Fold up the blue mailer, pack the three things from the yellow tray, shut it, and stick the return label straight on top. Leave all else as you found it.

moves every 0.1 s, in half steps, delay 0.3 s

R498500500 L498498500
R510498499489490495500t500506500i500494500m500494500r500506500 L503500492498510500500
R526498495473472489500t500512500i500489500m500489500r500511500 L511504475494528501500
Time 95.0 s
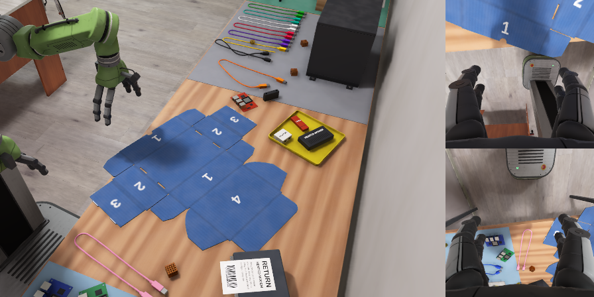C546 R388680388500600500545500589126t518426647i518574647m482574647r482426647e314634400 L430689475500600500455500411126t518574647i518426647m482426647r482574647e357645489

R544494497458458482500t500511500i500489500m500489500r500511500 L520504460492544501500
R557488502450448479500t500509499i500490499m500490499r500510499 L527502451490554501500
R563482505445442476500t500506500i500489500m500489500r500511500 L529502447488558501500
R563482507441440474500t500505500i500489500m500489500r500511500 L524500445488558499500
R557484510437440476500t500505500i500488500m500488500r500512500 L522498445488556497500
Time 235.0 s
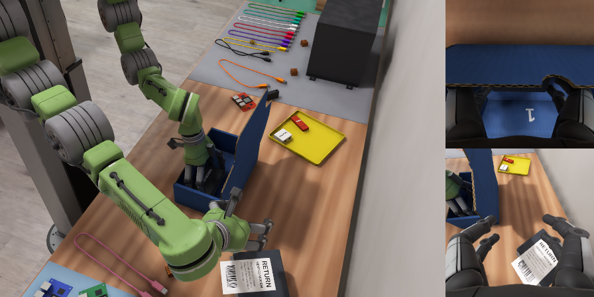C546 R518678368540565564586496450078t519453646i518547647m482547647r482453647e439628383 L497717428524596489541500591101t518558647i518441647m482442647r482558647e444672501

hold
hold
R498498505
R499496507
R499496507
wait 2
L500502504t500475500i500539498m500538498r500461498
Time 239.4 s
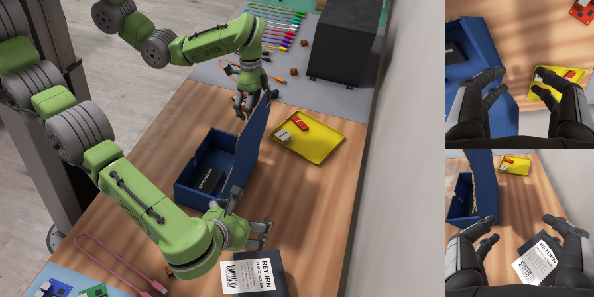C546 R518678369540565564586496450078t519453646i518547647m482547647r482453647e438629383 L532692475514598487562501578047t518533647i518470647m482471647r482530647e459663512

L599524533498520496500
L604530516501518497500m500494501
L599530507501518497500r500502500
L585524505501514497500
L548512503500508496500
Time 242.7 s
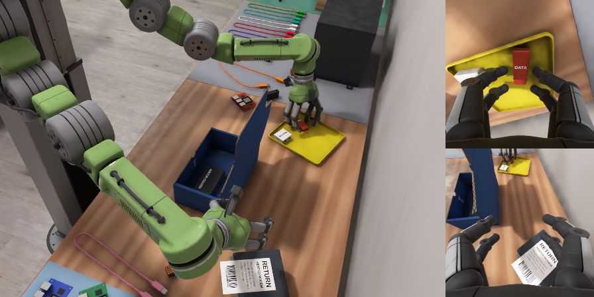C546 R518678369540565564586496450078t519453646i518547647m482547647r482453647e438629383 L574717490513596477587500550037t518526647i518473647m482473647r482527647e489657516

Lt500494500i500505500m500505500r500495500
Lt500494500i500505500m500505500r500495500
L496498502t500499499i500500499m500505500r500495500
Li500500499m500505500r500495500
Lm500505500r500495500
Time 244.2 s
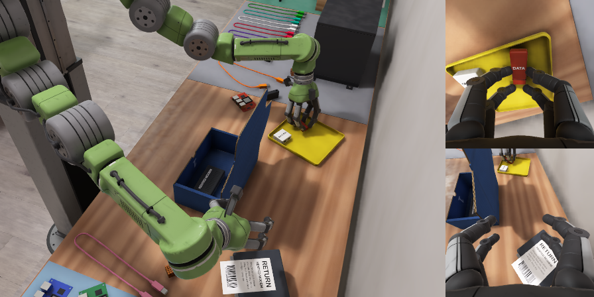C546 R518678369540565564586496450078t519453646i518547647m482547647r482453647e438629383 L574717490513596477587500550019t518516646i518481646m482486647r482514647e489657516

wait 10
L498494501
L498476501
L498456501
L498446501
L496450502
L496468502
L498488501
hold
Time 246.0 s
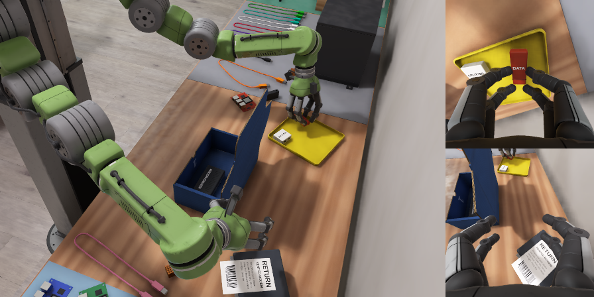C546 R518678369540565564586496450078t519453646i518547647m482547647r482453647e438629383 L574710490513596477587500550019t518516646i518481646m482486647r482514647e489656516

hold
L462486503500490500500
L424472509500478500500
L402466513500472500500
L396462511501470502500
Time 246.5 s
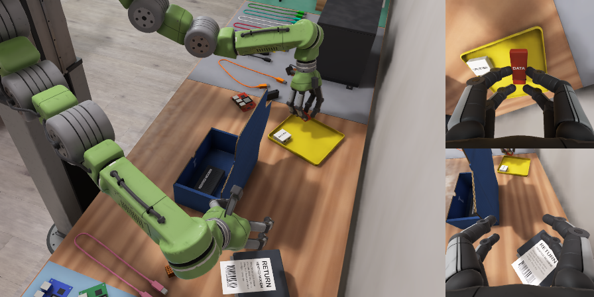C546 R519678369540565564586496450078t519453646i518547647m482547647r482453647e438629383 L574706490513596477586500550019t518516646i518481646m482486647r482514647e487657516

L396466507499470503500
L400470496499470503500
L410478471499470503500
L420486442501472502500
L432494422501476502500
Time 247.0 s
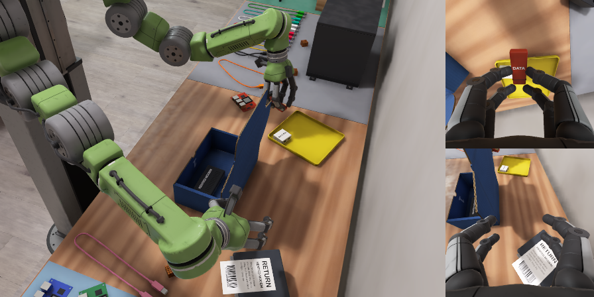C546 R518678369540565565587496450078t519453646i518547647m482547647r482453647e438628383 L551698492519596481572500569019t518516646i518481646m482486647r482514647e468665518

L439498412499480503500
L444500409499482503500
L444500409499482503500
L444498409498486501500
L446498409498490501500e493498468
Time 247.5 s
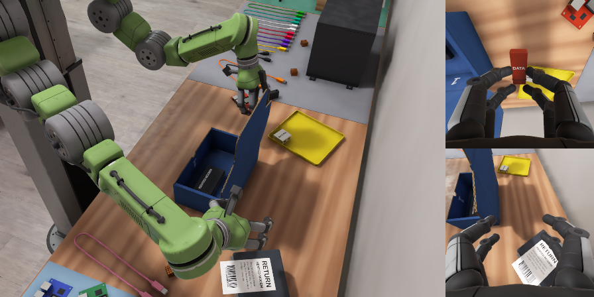C546 R518678369540565564587496450078t519453646i518547647m482547647r482453647e439628383 L530694474523596486552500585019t518516646i518481646m482486647r482514647e452667513

L447500410500494500500e496496464
L447498410500496500500e497492462
L447498410498496501500e497488459
L448502412498496501500e498490456
L455518422498496501500e497496462
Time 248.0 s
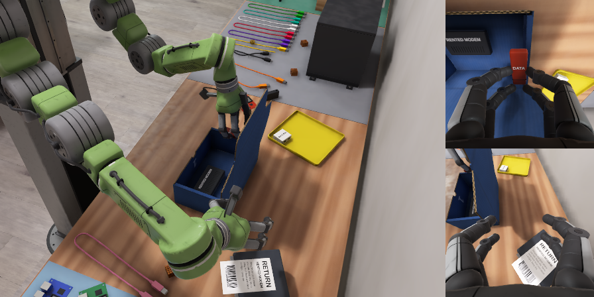C546 R518678369540565564586496450078t519453646i518547647m482547647r482453647e438629383 L517694452524597489543499590019t518516646i518481646m482486647r482514647e450666506

Re502498499 L462536436e497506470
L478556464
L491568491
L499554503
L500532504
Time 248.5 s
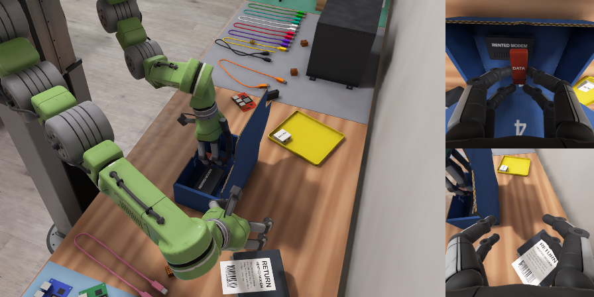C546 R518678368540565564586496450078t519453646i518547647m482547647r482453647e438629383 L504700428524597490540500592019t518516646i518481646m482486647r482514647e448665496

L499520503
L497518504
L499510503
L499502503
hold
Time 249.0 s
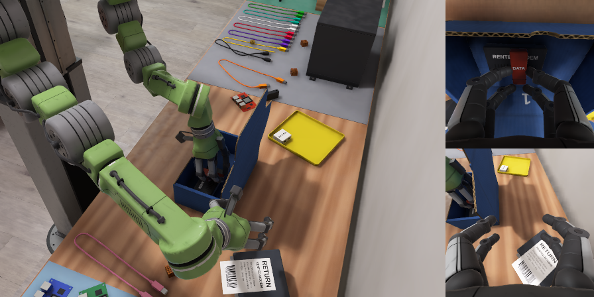C546 R518678369540565564586496450078t519453646i518547647m482547647r482453647e438628383 L504711428524597490540500592019t518516646i518481646m482486647r482514647e447668497

hold
hold
hold
L500498504
hold
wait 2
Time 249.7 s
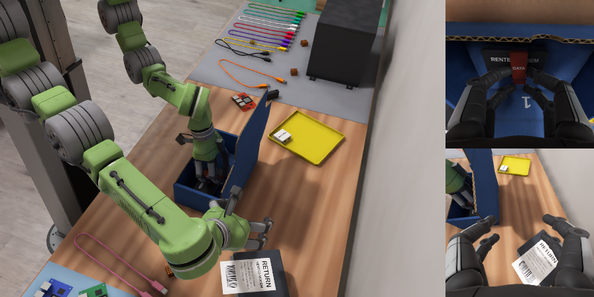C546 R518678369540565564586496450078t519453646i518547647m482547647r482453647e438628383 L504712428524597489540500592019t518516646i518481646m482486647r482514647e447669498

Lt500487495i500519493m500521490r500479490
Lt500501500i500501500m500501500r500499500
L499500503i500499500m500499500r500501500
Lt500501500i500499500m500498500r500502500
Lt500501500i500499500m500497500r500503500
Lt500502500i500498500m500496500r500504500
Lt500509500i500491500m500486500r500512500
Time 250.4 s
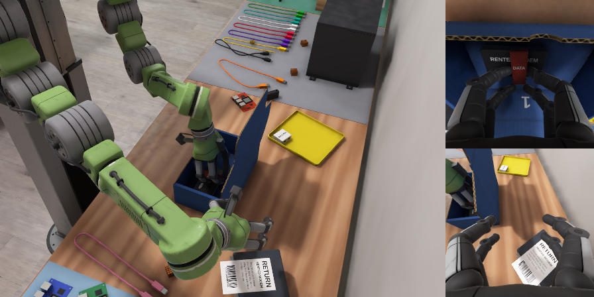C546 R518678368540565564586496450078t519453646i518547647m482547647r482453647e438628383 L504712428524597489540500592023t518518646i518479646m482486648r482514647e447669498

Lt500508500i500491500m500488499r500510499
Lt500504500i500491500m500493499
Li500494500
Li500496500r500501500
hold
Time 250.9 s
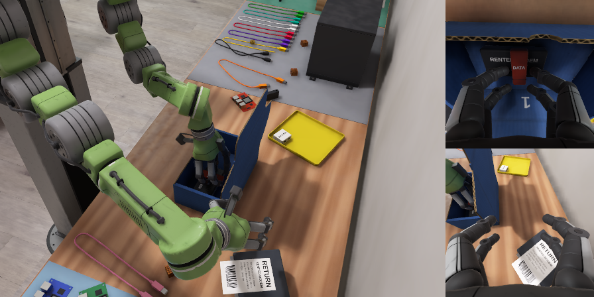C546 R518678368540565564586496450078t519453646i518547647m482547647r482453647e438628383 L504713428524597489540500592037t518526646i518473646m482475647r482524647e447669498

Li500501500
Li500502500
Li500503500
L499476503t500507500i500496500m500494500r500506500
L503438501i500495500
L512418514500496500500t500505500i500496500
L525422541502490504500i500500501
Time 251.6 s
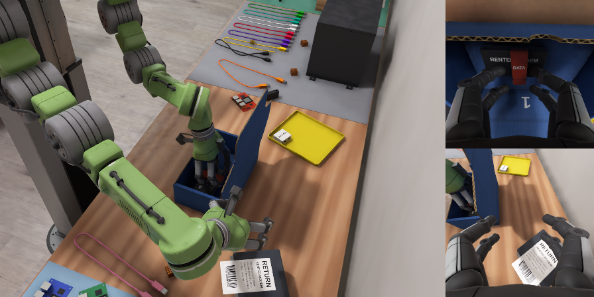C546 R518678368540565564586496450078t519453646i518547647m482547647r482453647e438628383 L504713428524597489540500592041t518526646i518468646m482473647r482526646e447669498

L540444567502484508500i500503500
L551468589502480508500i500503500
L555484598504478509500
L554488600504478509500
L554488600504476507500
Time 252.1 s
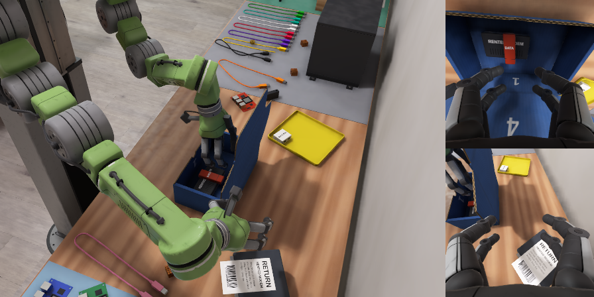C546 R518678368540565565586496450078t519453646i518547647m482547647r482453647e438628383 L509696435522597491534501594051t518532646i518465647m482468647r482532647e450662498

L553490599503472505500
L552492592503466501500
L551494584503460496500
L547496577503456492500
L544496572502454490500
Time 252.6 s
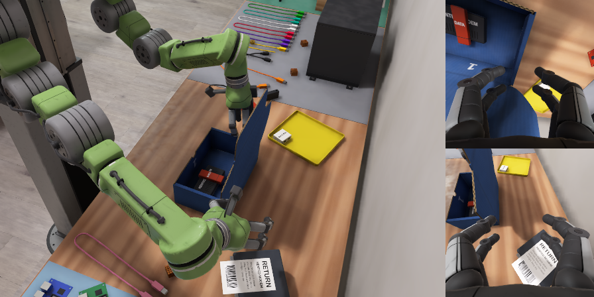C546 R518678369540565564586496450078t519453646i518547647m482547647r482453647e438628383 L523692461516599497513501599049t518532646i518467647m482468647r482532647e455659506

L544498565502454490500
L545500558502454490500
L551510535503456492500
L561522501504456494500
L567530469503458496500
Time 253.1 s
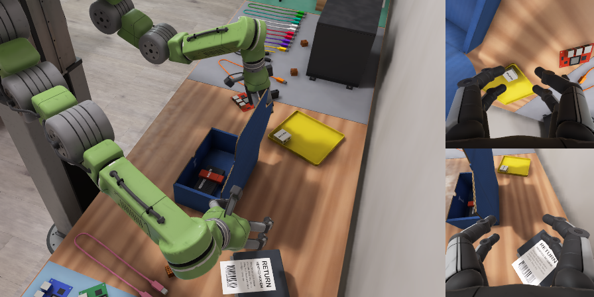C546 R518678369540565564586496450078t519453646i518547647m482547647r482453647e438628383 L538692483521597507469500595049t518532646i518467647m482468647r482532647e460658510

L565534447501464497500
L548526454499474498500
L522512476
hold
hold
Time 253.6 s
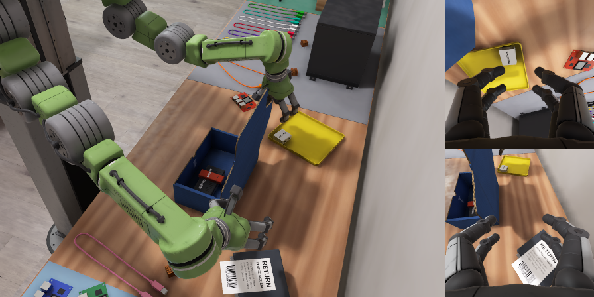C546 R518678369540565564586496450078t519453646i518547647m482547647r482453647e438629383 L554699479519597517436499577049t518532646i518467647m482468647r482532647e475652502

hold
hold
hold
hold
hold
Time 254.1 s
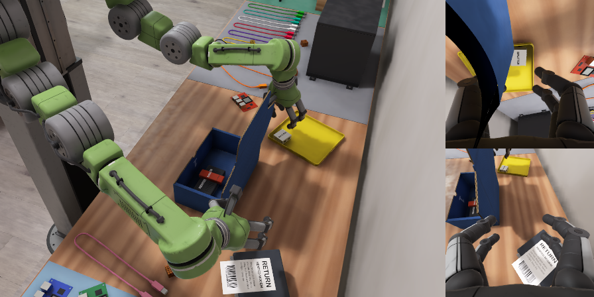C546 R518678369540565564586496450078t519453646i518547647m482547647r482453647e438629383 L556699478519597517434500575049t518532646i518467647m482468647r482532647e476652502

L496498502
hold
L498500501
hold
hold
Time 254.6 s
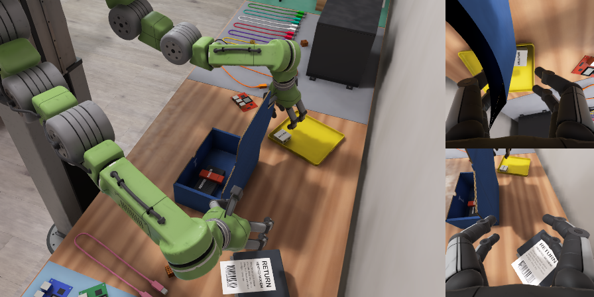C546 R518678369540565564586496450078t519453646i518547647m482547647r482453647e438628383 L556700477519597517434500576049t518532646i518467647m482468647r482532647e475652502

L504506507492506511500
L509514513484510521500
L513516518478512527500
L515520517478512527500
L512538510484510521500
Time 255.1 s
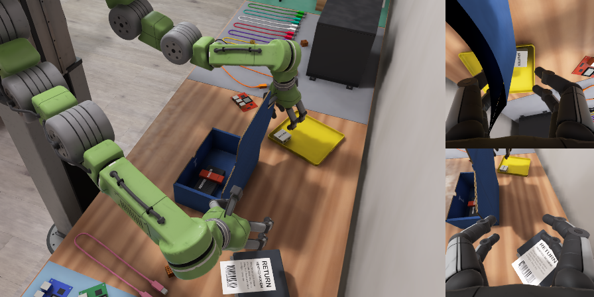C546 R518678368540565564586496450078t519453646i518547647m482547647r482453647e438628383 L557701478515598513437499577049t518532646i518467647m482468647r482532647e479650503

L507558501489508514500
L501562497494504505500
L498550496
L497528499
hold
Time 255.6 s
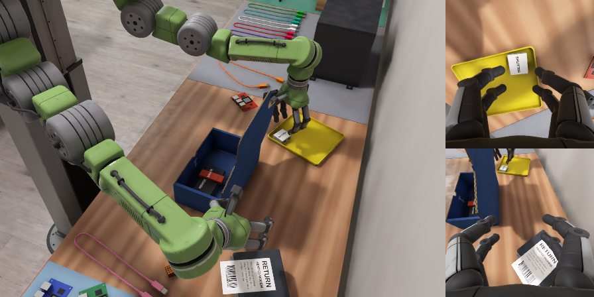C546 R518678369540565564586496450078t519453646i518547647m482547647r482453647e438629383 L559712479496600498444499583049t518532646i518467647m482468647r482532647e488648505

hold
hold
hold
Lt500496500i500505500m500505500r500495500
L497500499498500501500
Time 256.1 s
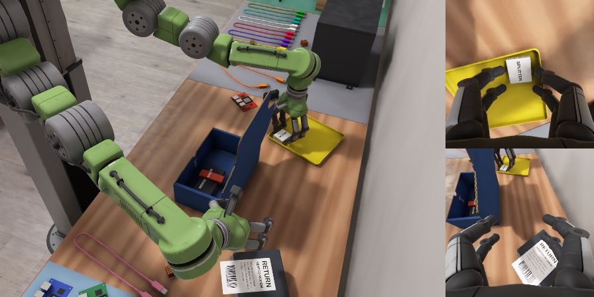C546 R518678369540565564586496450078t519453646i518547647m482547647r482453647e438629383 L559717479496600497444500583049t518532646i518467647m482468647r482532647e488649505

L499502498t500496500i500505500m500505500r500495500
L498502501500500500500t500496500i500505500m500505500r500495500
Lt500496500i500505500m500505500r500495500
L496504502t500499500i500501500m500505500r500495500
Lt500501500m500505500r500495500
Lm500505500r500495500
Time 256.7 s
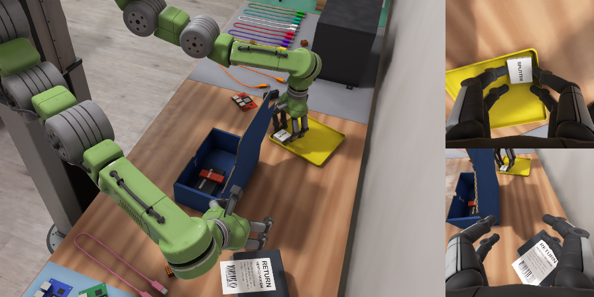C546 R518678369540565564586496450078t519453646i518547647m482547647r482453647e438628383 L559717479496600497444500583039t518528646i518473647m482474647r482526647e489649505

L499504503m500505500r500495500
Lt500501501m500505500r500495500
Lm500505500r500495500
L496500502t500501501m500505500r500495500
L494482505m500505500r500495500
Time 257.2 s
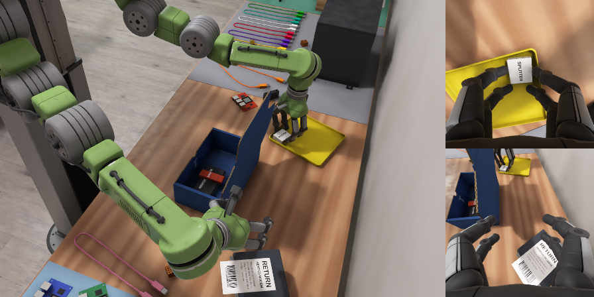C546 R518678369540565564586496450078t519453646i518547647m482547647r482453647e438628383 L560717479495600497444500583039t519528646i518473647m482481647r482518647e489648505

L489462510m500505500r500495500
L482446518m500505500r500495500
L473448522m500505500r500495500
L479466517m500505500r500495500
Lm500505500r500495500
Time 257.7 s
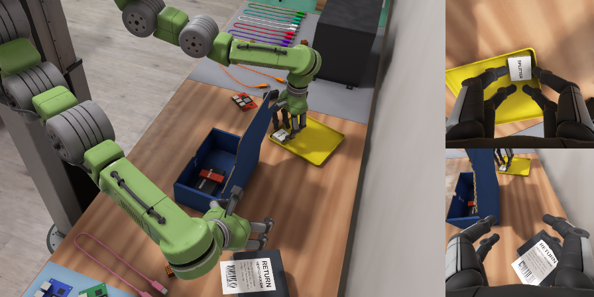C546 R519678369540565564587496450078t519453646i518547647m482547647r482453647e438628383 L558712480496600497444500583040t519529647i518473647m482489647r482511647e486648506

Lt500489497i500515496m500513494r500487494
Lt500497500i500502500m500503500r500497500
Lt500496501i500504501m500502500r500498500
Lt500498501i500501502
Lt500495500i500504500
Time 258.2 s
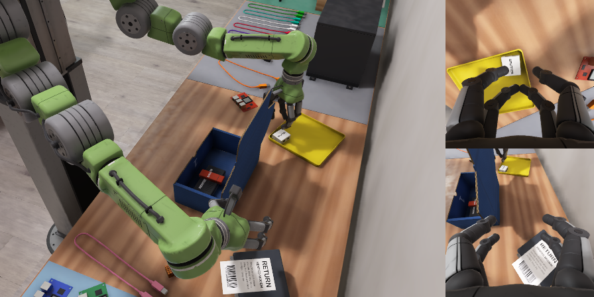C546 R518678369540565564586496450078t519453646i518547647m482547647r482453647e438628383 L555706482496600497444500583034t519526646i518476646m482494647r482506647e484648508

Lt500494500i500506500
Lt500495500i500505500
Lt500495500i500505500
Lt500495500i500505500
Lt500495500i500505500
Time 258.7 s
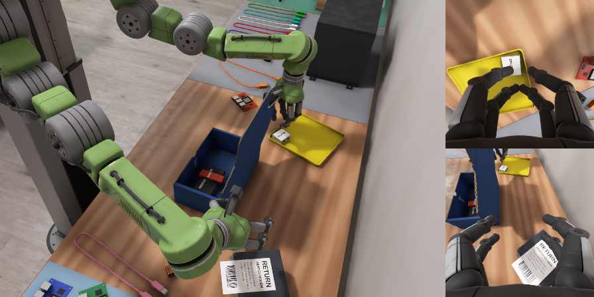C546 R518678369540565564586496450078t519453646i518547647m482547647r482453647e438629383 L555706482496600497444500583021t519519647i518482647m482493648r482507648e484648508

Lt500495500i500505500
L498500501t500501500i500498500m500493499r500507499
L500504500t500508500i500491500m500487499r500513499
L503508496t500514500i500485500m500483499r500518499
L504510496t500517500i500482500m500481500r500519500
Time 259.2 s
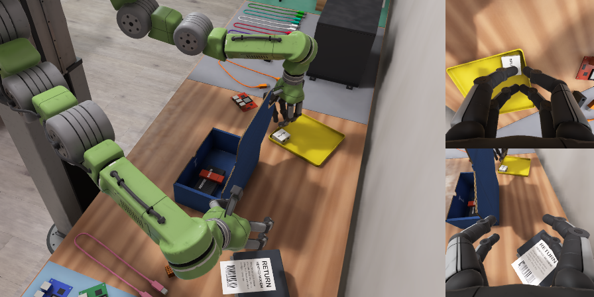C546 R518678369540565564586496450078t519453646i518547647m482547647r482453647e438628383 L555707482496600497444500583005t519511647i518490647m482493648r482507648e484648508

L504510496501500497500t500514500i500485500m500485500r500515500
L504510496
L504510496
L503510496
L503510496
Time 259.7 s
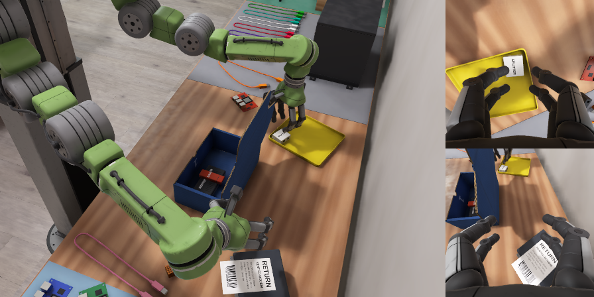C546 R518678369540565564586496450078t519453646i518547647m482547647r482453647e438629383 L557709481496600498444500583041t519529647i518472647m482472647r482528647e485648507

L504508496499498498500
L504510498
L500518500
L498520501502500499500
L498516501
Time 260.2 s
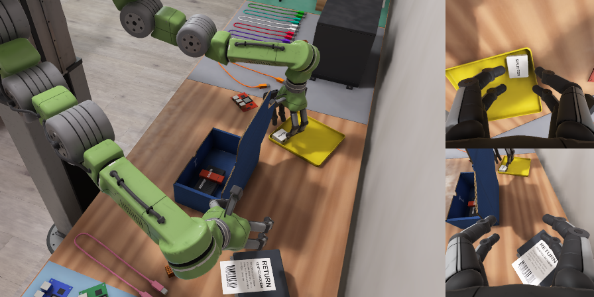C546 R518678369540565564586496450078t519453646i518547647m482547647r482453647e438629383 L558712480497600498444500583049t519533647i518468647m482468647r482532647e487648506

L499510498
L504504496
L509500491
L513502489
L513502489
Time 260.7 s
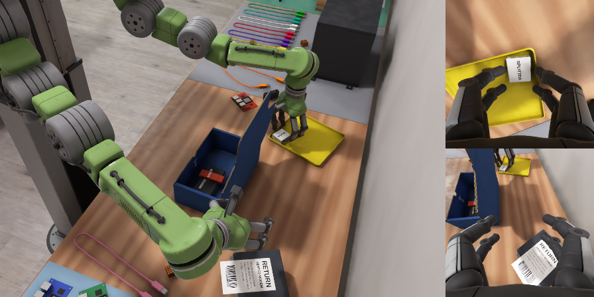C546 R518678369540565564586496450078t519453646i518547647m482547647r482453647e438629383 L559717479497600498443500582049t519533647i518468647m482468647r482532647e488649505

L510504493
L505506497
L497506504
L493506508
hold
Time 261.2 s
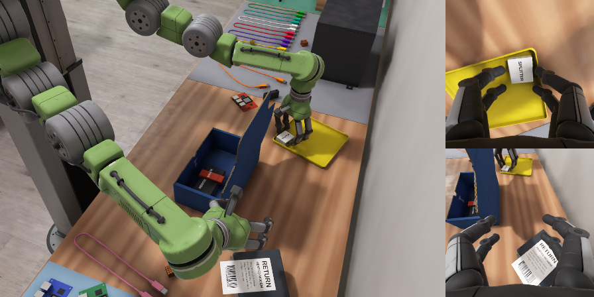C546 R518678369540565564586496450078t519453646i518547647m482547647r482453647e438629383 L562717476497600499443500582049t519533647i518468647m482468647r482532647e491646503

hold
hold
L495500503t500497501i500504500m500504500r500496500
L496496502t500496501i500505500m500505500r500495500
Lt500496500i500505500m500505500r500495500
Lt500501500i500506500m500505500r500495500
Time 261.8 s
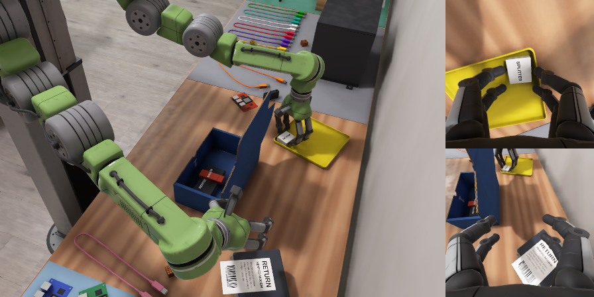C546 R518678369540565564586496450078t519453646i518547647m482547647r482453647e438628383 L562717477497600499443500582046t519530646i518468647m482468647r482532647e491646503

Li500506500m500505500r500495500
Li500501500m500505500r500495500
Lm500505500r500495500
Lm500505500r500495500
Lm500505500r500495500
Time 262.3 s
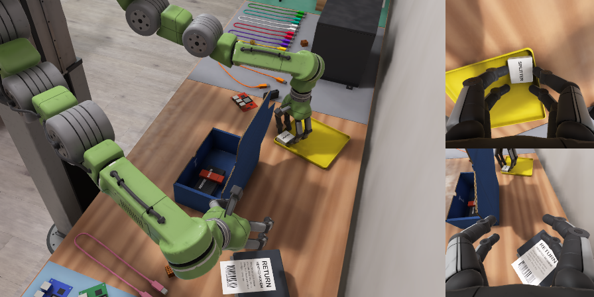C546 R518678369540565564586496450078t519453646i518547647m482547647r482453647e438629383 L562717477497600498443500582039t519529647i518474647m482475647r482525647e491647503

Lm500505500r500495500
Lm500505500r500495500
Lm500505500r500495500
Lm500505500r500495500
Lm500506500r500495500
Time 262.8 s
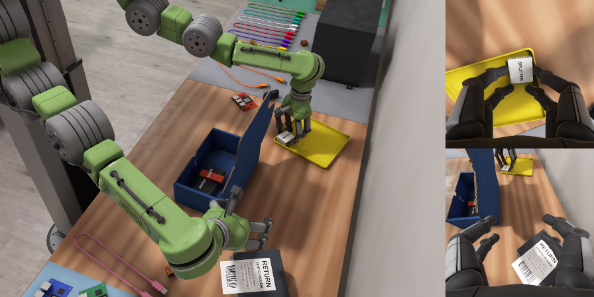C546 R518678369540565564586496450078t519453646i518547647m482547647r482453647e438629383 L562717477497600498443500582040t519529647i518473647m482483647r482517647e491647503

L496498502m500506500r500495500
Lm500506500r500495500
L496498502m500506500r500494500
Lt500499500i500502500m500502500r500497500
Lt500493498i500510497m500508496r500492496
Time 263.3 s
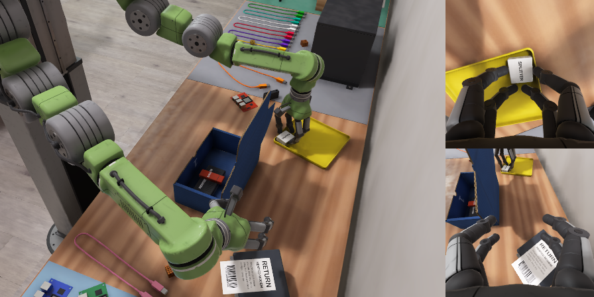C546 R518678369540565564586496450078t519453646i518547647m482547647r482453647e438629383 L562717477497600498443500582040t519529647i518473647m482491647r482510647e491647504

Lt500487497i500518495m500515492r500485492
Lt500484495i500522492m500520489r500481489
Li500521493m500519490r500482490
L498496501
hold
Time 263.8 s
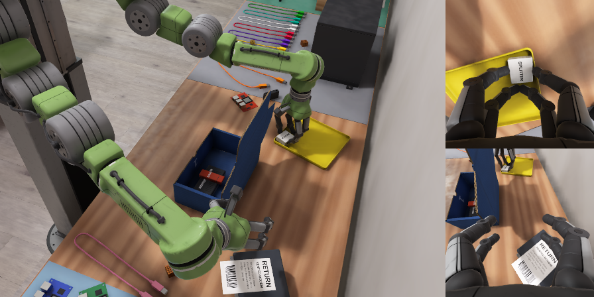C546 R518678369540565564586496450078t519453646i518547647m482547647r482453647e438629383 L562717477497600498443500582035t519527646i518476646m482495646r482506646e491647504

hold
hold
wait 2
L494480505
L488460512
L478448524
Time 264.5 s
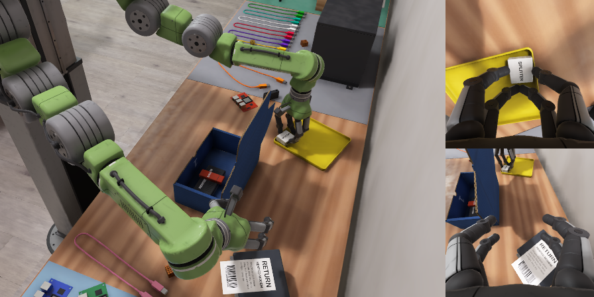C546 R518678369540565564586496450078t519453646i518547647m482547647r482453647e438629383 L562717477498600498443500582035t519527646i518476646m482495646r482506646e491647503

L471450532
L478468524
hold
L499498503
hold
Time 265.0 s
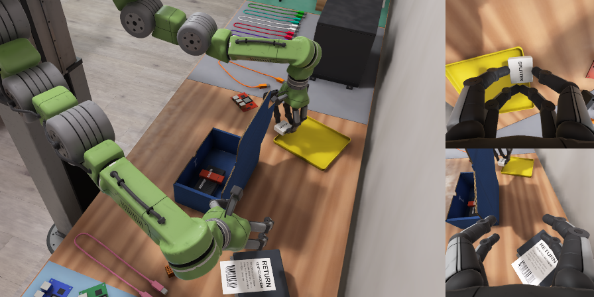C546 R518678369540565565587496450078t519453646i518547647m482547647r482453647e438628383 L559707481498600498443500582035t519527646i518476646m482495646r482506646e486647506

hold
hold
L467476523500488500500
L436456543500474500500
L416446546500466500500
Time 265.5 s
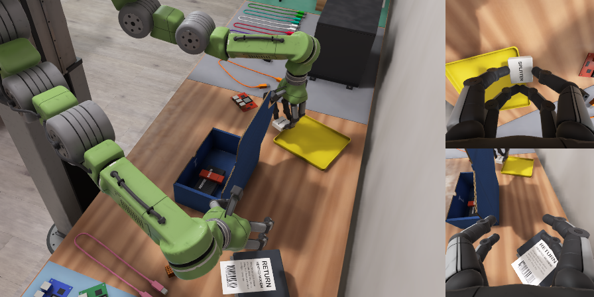C546 R519678369540565564586496450078t519453646i518547647m482547647r482453647e438628383 L558706482498600498443500582035t519527646i518476646m482495646r482506646e485646507

L410448534498464501500
L413462492499466503500
L420480446502468504500
L427494416502472504500
Re502498499 L431500407501474502500e468504476
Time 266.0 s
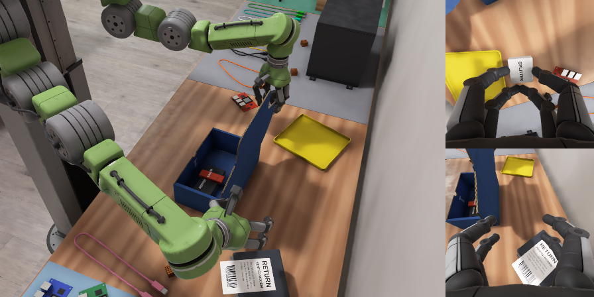C546 R518678369540565565587496450078t519453646i518547647m482547647r482453647e438628383 L540695490499600497424502565035t519527646i518476646m482495646r482506646e466647513

L435500405499480503500e475508472
L437498404498484501500e481502471
L439498405498488501500e486494467
L444510409498492501500e492498466
L460540433498494501500
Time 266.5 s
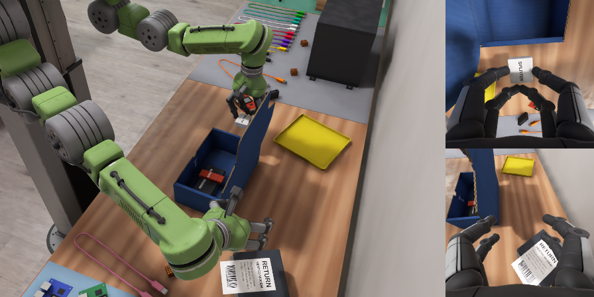C546 R518678368540565564587496450078t519453646i518547647m482547647r482453647e439628383 L522694467499600498412500547035t519527646i518476646m482495646r482506646e457646507

L477570462
L491586487
L497584499
L498560505
L498532505
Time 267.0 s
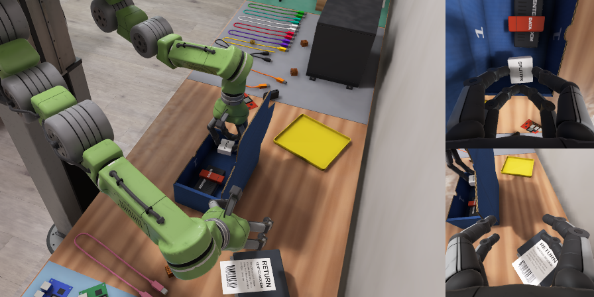C546 R518678368540565564586496450078t519453646i518547647m482547647r482453647e439628383 L512702449499600498409500541035t519527646i518476646m482495646r482506646e455649502

L500520504
L499518503
hold
L499502503
hold
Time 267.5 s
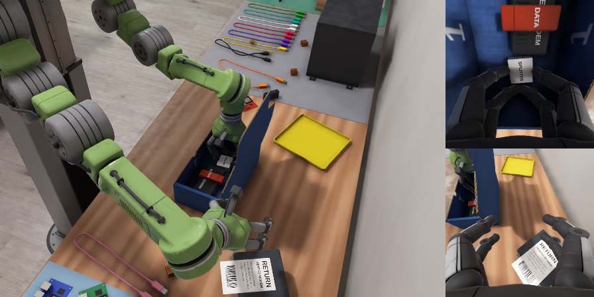C546 R518678369540565564586496450078t519453646i518547647m482547647r482453647e438628383 L512716449499600497409500541035t519527646i518476646m482495646r482506646e455655502

hold
R513502536507502501500e506524513 L499508503e504498498
R521504565516502501500 L499516503
R494502568521502496500 L497522504e504516498
R458496550521504492500e452552533 L498526505e501520497
